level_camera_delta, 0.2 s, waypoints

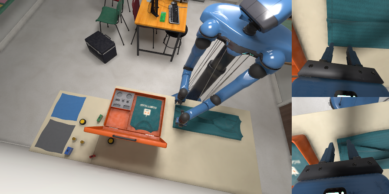R 398 1307 569, 5 100 -1, 99 -5 -13, 40. L 386 1308 342, 5 100 -1, 95 -5 -29, 42. Base. Camera 1377, 5 90 43, 100 -5 0

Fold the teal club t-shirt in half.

R503501495500503500500 L487501497500494500500 B500500500
